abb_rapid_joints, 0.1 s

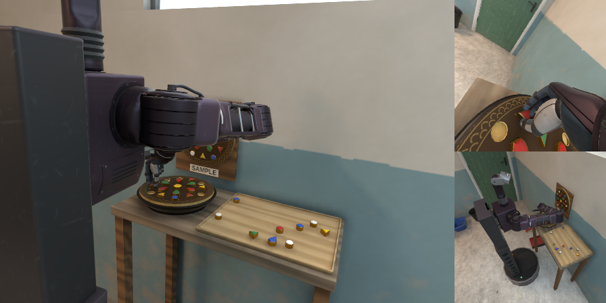R joints 86 20 -108 113 50 -46 50, 413 100 63, 0 0 -100, 50 86 0, 11, tips 12 27 104, 20 51 106, 6 50 105, -9 34 50, -18 34 46. Torso joints 677. Base. Camera -351 -411 422, 92 31 -25, 33 -94 7
MoveAbsJ [85.9,19.9,-107.7,112.9,49.7,-46.1,50.5], vmax, fine, tool0;
g_MoveTo 11.3;
Set_thumb [12.4,26.8,104.1];
Set_index [19.8,51.3,105.8];
Set_middle [5.7,50.1,104.8];
Set_ring [-8.6,34.4,50.4];
Set_little [-18.3,34.1,45.5];
Set_torso [676.7];
Set_base [0.0,0.0,0.0];

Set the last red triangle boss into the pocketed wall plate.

MoveAbsJ [85.4,19.9,-107.8,112.6,49.2,-46.0,50.5], vmax, fine, tool0;
g_MoveTo 0.0;
Set_thumb [13.0,31.6,102.8];
Set_index [19.0,47.4,104.7];
Set_middle [5.7,48.6,104.2];
Set_ring [-8.7,34.6,50.3];
Set_little [-18.0,34.1,45.4];
Set_base [-0.1,-0.1,0.0];
